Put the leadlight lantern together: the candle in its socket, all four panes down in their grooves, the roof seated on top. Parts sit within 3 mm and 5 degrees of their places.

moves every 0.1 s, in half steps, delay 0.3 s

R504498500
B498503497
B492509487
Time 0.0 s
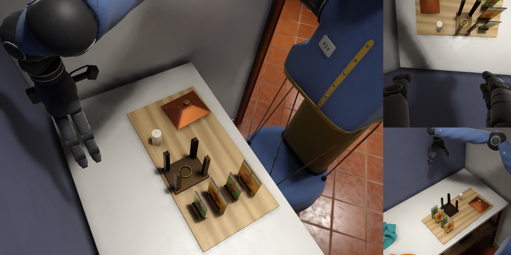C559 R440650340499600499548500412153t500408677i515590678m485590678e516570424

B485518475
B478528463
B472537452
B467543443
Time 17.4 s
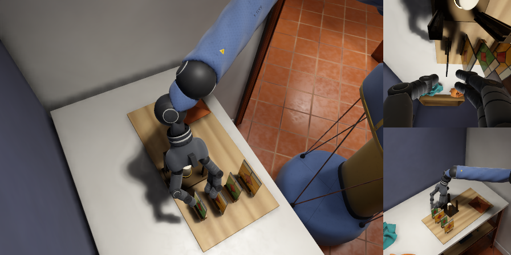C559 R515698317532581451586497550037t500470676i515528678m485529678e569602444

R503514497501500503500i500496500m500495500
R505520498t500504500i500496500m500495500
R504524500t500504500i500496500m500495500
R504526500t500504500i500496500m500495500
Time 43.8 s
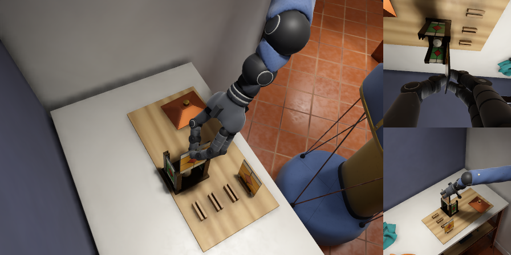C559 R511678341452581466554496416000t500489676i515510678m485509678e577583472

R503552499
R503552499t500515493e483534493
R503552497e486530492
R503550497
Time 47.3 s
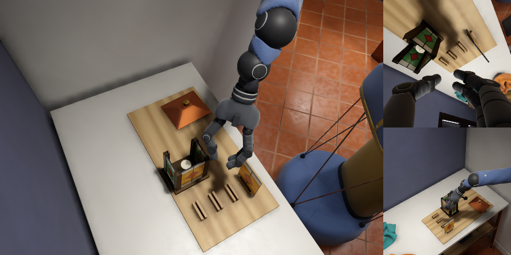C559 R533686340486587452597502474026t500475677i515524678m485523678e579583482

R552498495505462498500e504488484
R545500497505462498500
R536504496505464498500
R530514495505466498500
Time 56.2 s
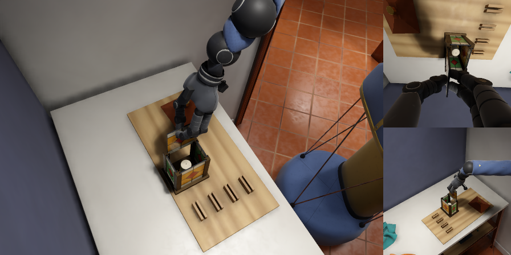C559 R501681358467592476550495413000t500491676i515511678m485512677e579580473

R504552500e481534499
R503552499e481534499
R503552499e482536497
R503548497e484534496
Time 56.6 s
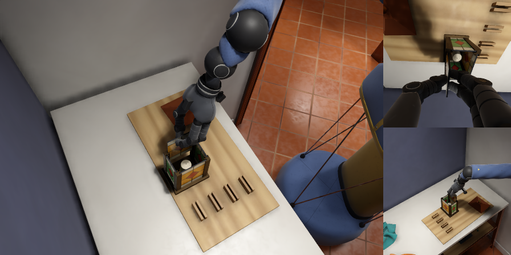C559 R501692358468592476550495414000t500491676i515511678m485512677e576586472

R503536499
R503524499
R503514499
R503510497
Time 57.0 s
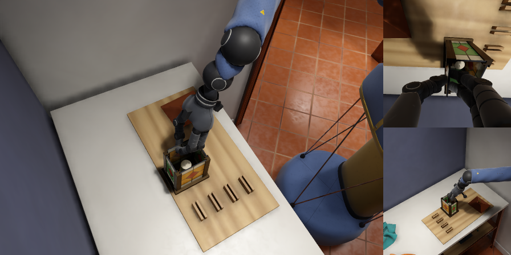C559 R501703358468592476550495414000t500491676i515511678m485512677e573592472

R503504497
hold
hold
Rt500507497i500493498m500494498
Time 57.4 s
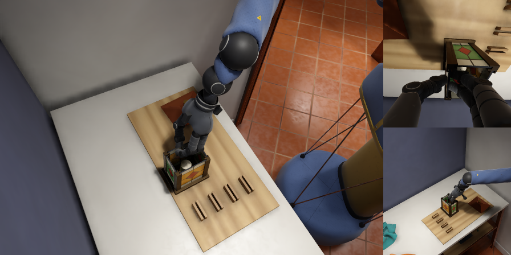C559 R501705357468592476550495414000t500491676i515511678m485512677e572593472

Rt500501500i500499500m500499500
R503496499t500498500i500501500m500501500
R501492498t500497500i500503500m500503500
R501484498t500497499i500504499m500504499
R503472499t500491500i500508500m500508500
R503454499t500483500i500515500m500516500
R502438501503500499500t500483500i500515500m500515501e513468495
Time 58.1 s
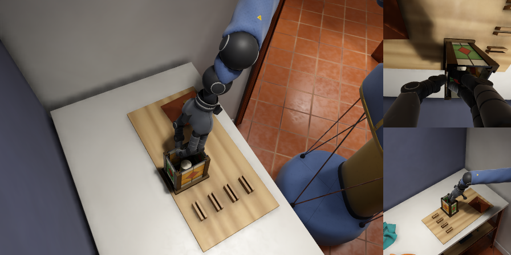C559 R501704358468592476550495414005t500487677i515514678m485515678e573593472

R501426509506496496500m500509501e519458495
R502428522508490492500m500503500e522460500
R503450545510486491500
R504474564511484489500
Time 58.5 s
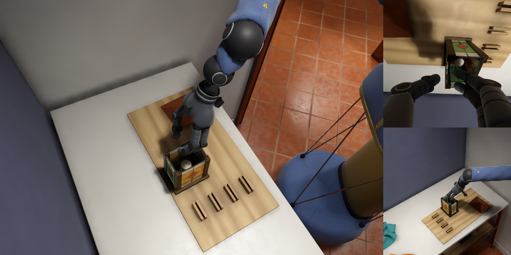C559 R501693359469592477551496414037t500470677i515529678m485530678e576586472

R502490583514486488500
R503496597514486488500e512486533
R506496600514484488500e515482537
R507496603514484488500e516484535
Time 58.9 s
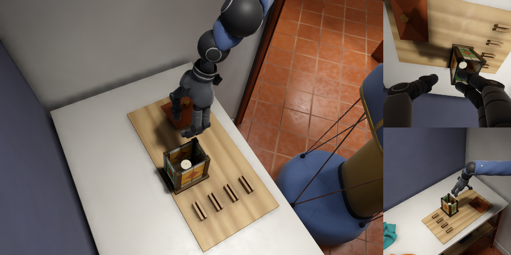C559 R502686372478596482560498420040t500468677i515531678m485530678e580580478

R505498602514484488500e516488530
R504498599514486488500e514488523
R505502593514486488500e512488514
R506512580514484488500
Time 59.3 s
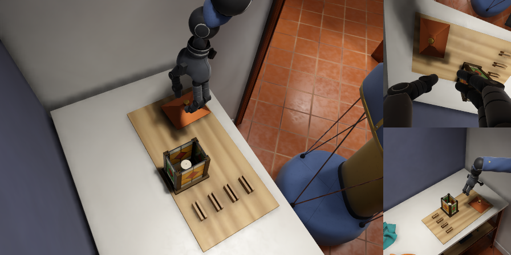C559 R503686394487598488569500428040t500468677i515531678m485530678e584576487

R503538555514484488500
R503562529513488490500
R502580510509492493500
R502580501505496498500e471540481
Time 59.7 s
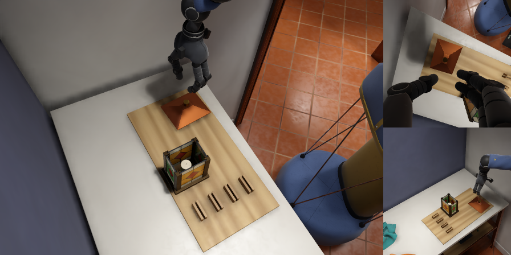C559 R504689412496600495577500436040t500468677i515531678m485530678e586575489

R502570501
R504558500
R505542498
R503528497
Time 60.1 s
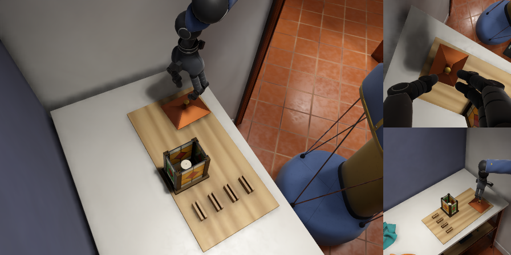C559 R504706413500600500579500439040t500468677i515531678m485530678e580582486

R502512496
hold
hold
hold
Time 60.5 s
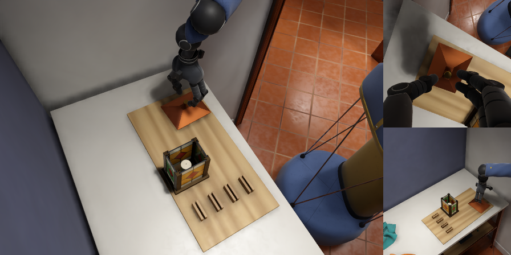C559 R504714413500600499579500439040t500468677i515531678m485530678e578586486

R501506498502498501500t500505500i500495500m500495500
R501516498
R502528496t500505500i500495500
R502534496t500505500i500495500m500495500e482538501
R502532496t500505500i500495500m500495500e480544507
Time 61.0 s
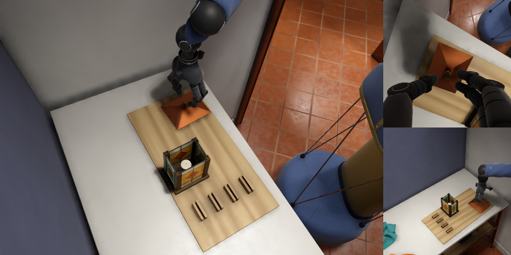C559 R504715413499600500580500439036t500470677i515529678m485528678e577587485

R501522498t500505500i500495500m500495500e484538508
R503510499t500505500i500495500m500495500e490524504
Rt500505500i500495500m500495500e496512500
Rt500505500i500495500m500495500
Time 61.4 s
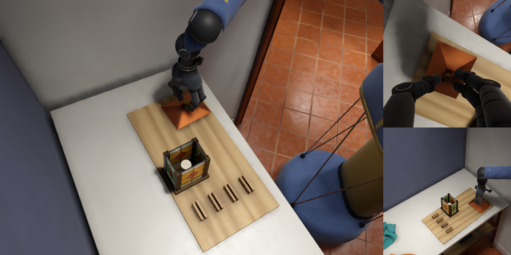C559 R504721413500600500580500439024t500477676i515523678m485522678e575594487

Rt500505500i500495500m500495500
Rt500499500i500495500m500495500
Ri500499500m500495500
Rt500507497i500495498m500496498
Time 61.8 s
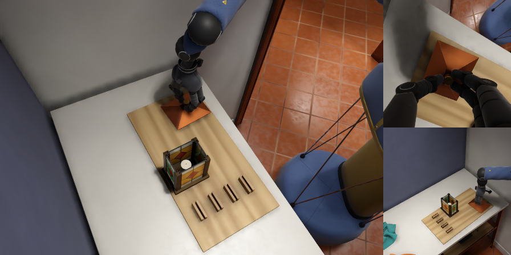C559 R504722413499600500580501439014t500481677i515518678m485517678e574594487

Rt500515494i500490496m500493496
Rt500520492i500486494m500489495
R501494498
R503484497
R503470497i500486494m500490496
